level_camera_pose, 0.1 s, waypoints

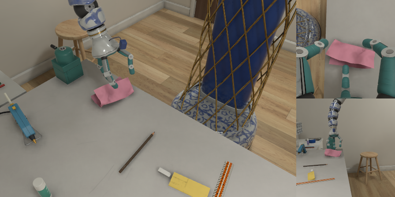R -99 531 655, 34 91 -23, -87 21 -45, 83, tips 0 -50 147, 43 25 147, -42 25 147. Camera 618, 0 69 72, 100 -1 0
R475633414534591477413521455083t500500500i500500500m500500500

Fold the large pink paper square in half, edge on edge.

R479634418534593484420520444086t500499500i500501500m499501500
